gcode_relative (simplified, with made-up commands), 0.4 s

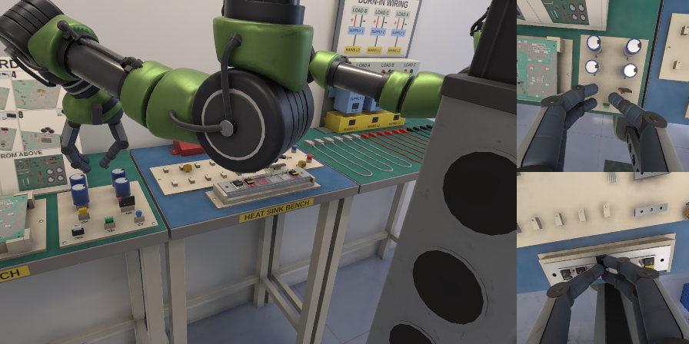R 399 2 69, 0 0 -100, -6 -100 0, 0, tips 0 -7 145, 12 10 147, -12 5 145. L 406 359 118, 23 9 -97, 1 -100 -9, 14, tips 0 16 146, 12 -15 147, -12 -15 147. Base. Camera -227 386 392, 77 -46 -43, -48 -87 7

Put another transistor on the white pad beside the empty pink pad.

T1 G91 G1 X-15.8 Y-12.1 Z-2.8 A-0.3 B0.2 C-0.5 S0.6
T2 G91 G1 X0.0 Y0.0 Z0.0 A0.0 B0.0 C0.0 S14.9
